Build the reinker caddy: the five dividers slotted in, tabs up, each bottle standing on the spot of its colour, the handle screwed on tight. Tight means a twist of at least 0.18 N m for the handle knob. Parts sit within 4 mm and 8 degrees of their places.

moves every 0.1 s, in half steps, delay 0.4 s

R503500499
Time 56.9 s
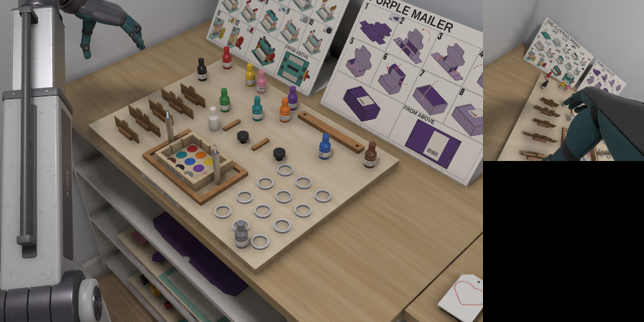C542 R421660523500600501591500541093t515490622i521603619m504605623r487605619l472601598e400623487

hold
R503498499i501500500r500493502l500498501
Ri502500500m501500500r500464501l501481507
Rm502500500r501442485l504457503
Rm502500500r503440464l509440482
Ri501500500r504462462l509452467
Rr503484473
Rr501498490l502495487
Rt503500500i498499500m499499500r500499497l501499496
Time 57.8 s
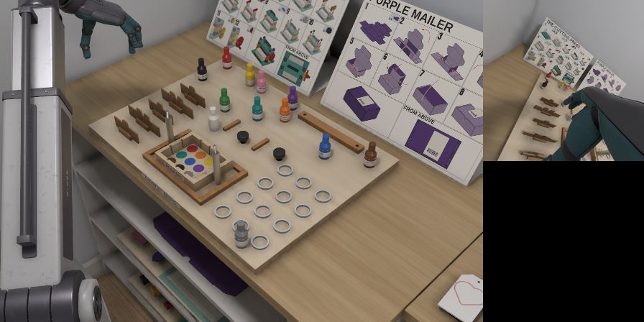C542 R421660523500600501591500541093t515490622i523603619m505605623r487570620l473581605e400623487

Rt506514500i497489503m498488501r500499500
Rt504516502i498484503m498483501
Rt501531504i500489503m498486502l501500499
Rt500529501i501489502m499483499
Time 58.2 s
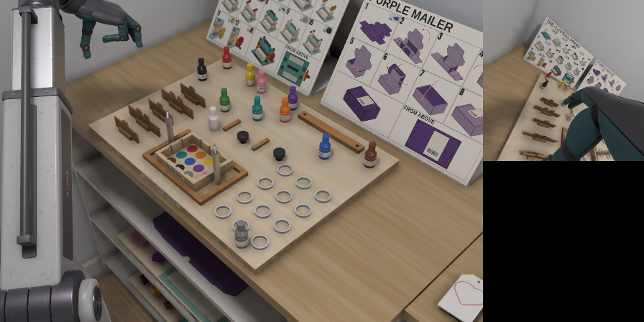C542 R421660523500600501591500541093t515490622i524603619m506605623r491532581l481533574e400623487

Rt500521500i500491501m500483498
Rt501508499i500486500m501484497
Rt501505499i499486500m501484496
Rt501505499m501485495
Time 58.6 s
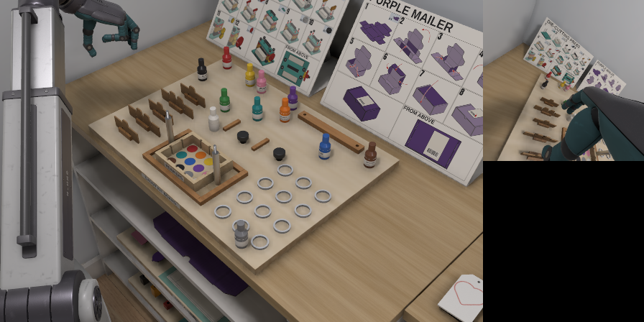C542 R421660523500600501591500541067t519508624i521590622m504590624r491531582l481533573e400623487

Rt501506498i500493500m501485494
Ri500493499m500486493
Rm500486492
Rm500487491
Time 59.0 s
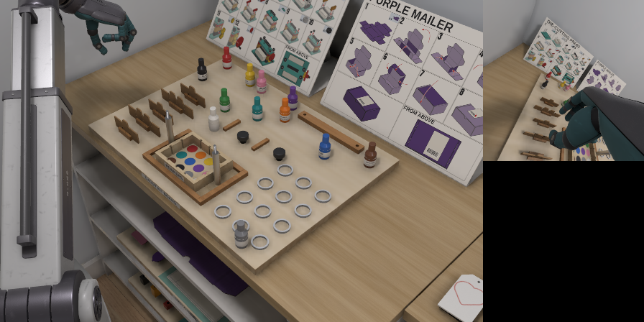C542 R421660523500600501591500541029t520528624i522575623m504570621r491531582l482533572e400623487

Rm501488490
Rm500489490
Rm500490489
R505498498m500491489
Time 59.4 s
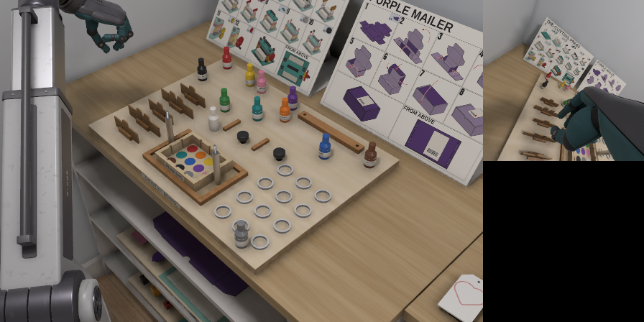C542 R421660523500600501591500541009t521534623i521565623m505551613r491531582l482533572e400623487

Rm500492488
Rm500494489
Rm500496491
Rm500499493
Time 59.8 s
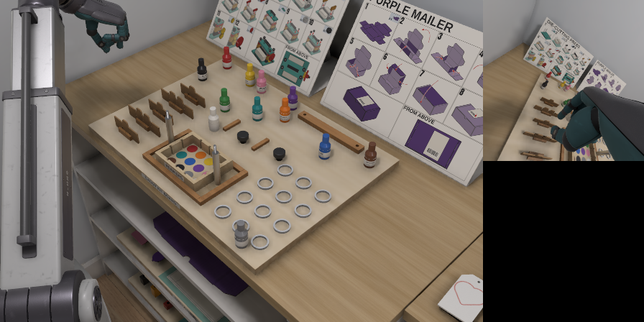C542 R421660523500600501591500541001t521534622i521564622m505536600r491531582l482533572e400623487

Rm500500494
R504500500m500501495
Rm500501495
R503500499m500501495e497500501
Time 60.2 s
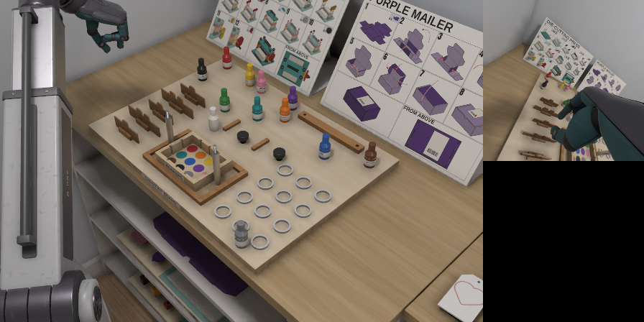C542 R421660523500600501591500541000t521534622i521564622m505527586r491531582l482533572e401623487

Rm500501495
Re498498499
Re497500501
hold
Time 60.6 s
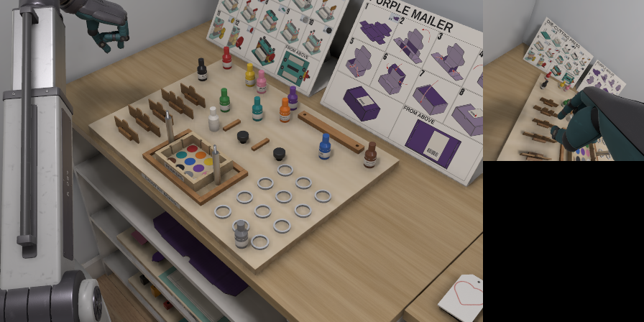C542 R421660523500600501591500541000t521534622i521564622m505528579r491531582l482533572e401623487

Re500498500
R503500499e500498500
Re498496499
Re498498499
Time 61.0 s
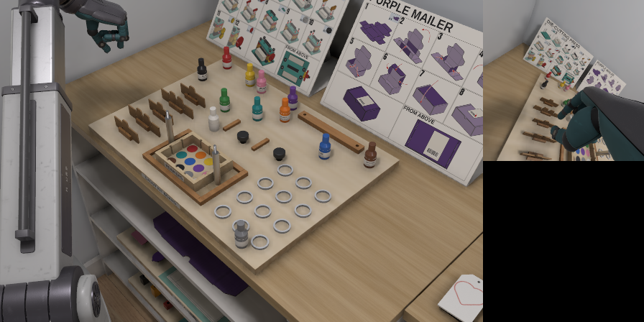C542 R421660523500600501591500541000t521534622i521564622m505529574r491531582l482533572e401623486

Re501496498
Re498496499
Re501494498
Re498494499
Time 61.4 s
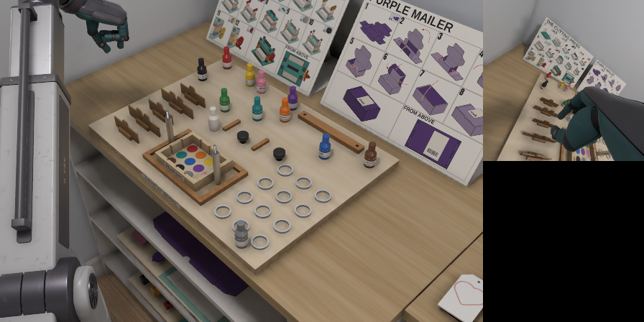C542 R421660523500600501591500541000t521534622i521564622m505529574r491531582l482533572e401622486

Re501494498
Re500496500
Re501494498
R503500499e499494497
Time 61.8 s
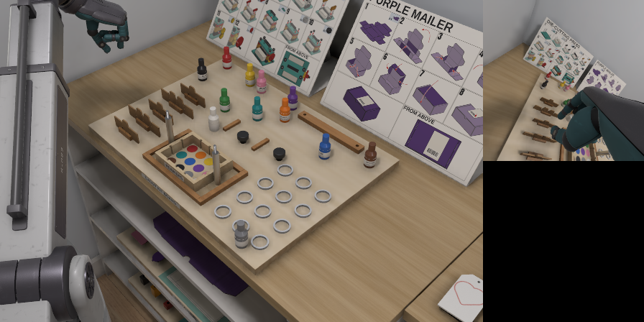C542 R421660523500600501591500541000t521534622i521564622m505529574r491531582l482533572e401621485

Re501494498
Re498494499
Re498492499
Re499492497
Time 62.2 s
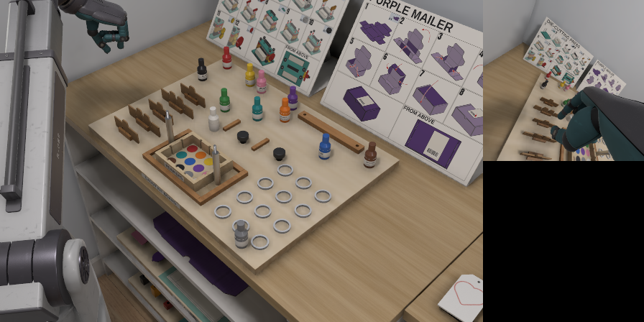C542 R421660523500600500591500541000t521534622i521564622m505529574r491531582l482533572e401620485

Re498494499
Re499492497
Re500494500
Re501492498
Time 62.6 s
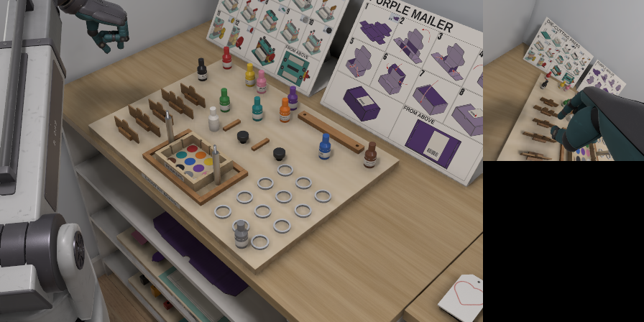C542 R421660523500600501591500541000t521534622i521564622m505529574r491531582l482533572e401619484

Re501492498
Re499492497
Re498494499
Re498492499
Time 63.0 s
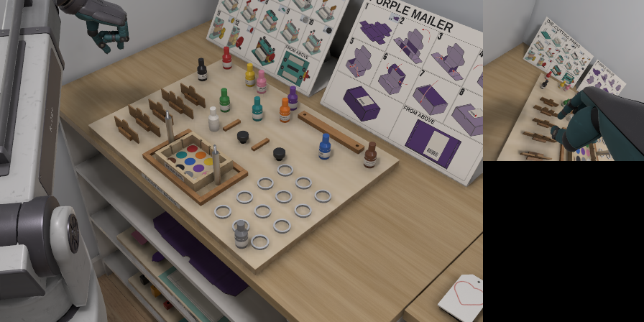C542 R421660523500600501591500541000t521534622i521564622m505529574r491531582l482533572e401618484

R503498497e501492498
Re501492498
Re500492500
Re500492500
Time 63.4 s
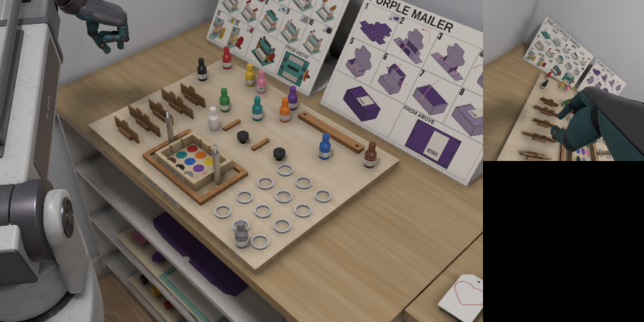C542 R421660523500600501591500541000t521534622i521564622m505529574r491531582l482533572e401616483

R503498499e500492500
Re500492500
Re500494500
Re500496500
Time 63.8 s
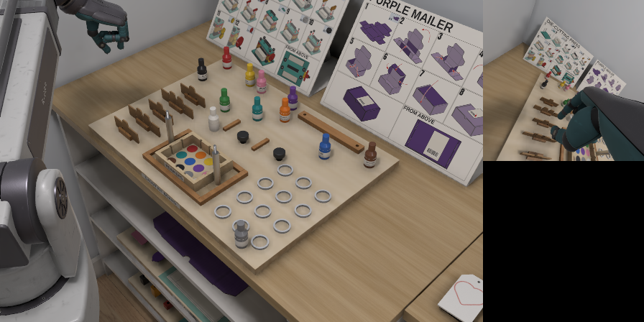C542 R421660523500600501591500541000t521534622i521564622m505529574r491531582l482533572e401614483

Re500496500
Re499496502
hold
Re499498502
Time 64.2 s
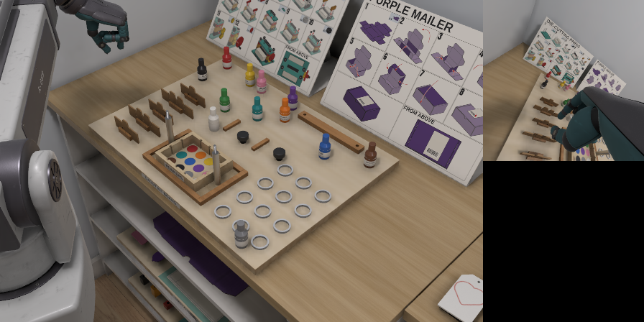C542 R421660523500600500591500541000t521534622i521564622m505529574r491531582l482533572e401613483

hold
R503496499
hold
hold
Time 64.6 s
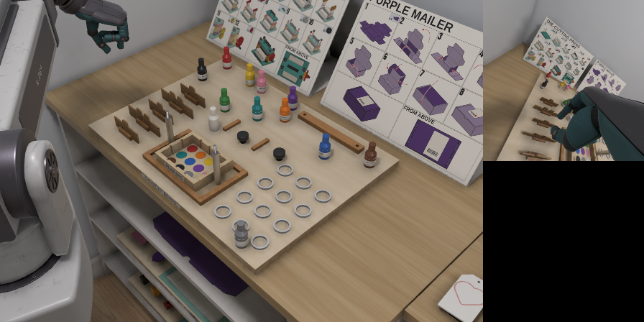C542 R421660523500600501591500541000t521534622i521564622m505529574r491531582l482533572e401612483

hold
R522496487
R544494474
R564494462
R572496457
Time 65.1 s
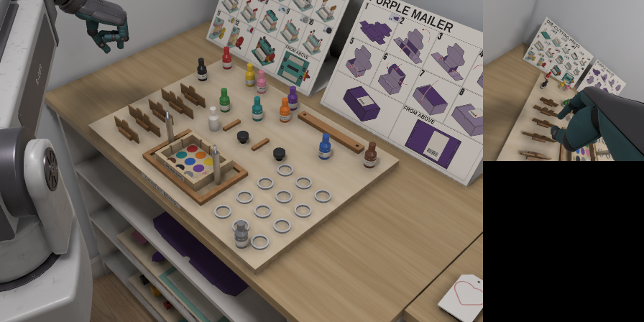C542 R421660523500600501591500541000t521534622i521564622m505529574r491531582l482533572e401612483

R561502463
R540506475
R520504486
hold
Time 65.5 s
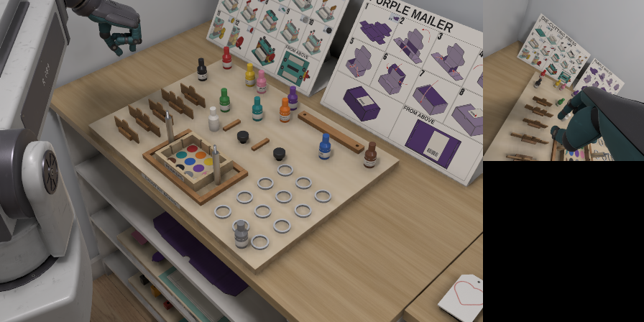C542 R431659517500600501591500541000t521534622i521564622m505529574r491531582l482533572e407612478

hold
hold
B498501500
B492504500
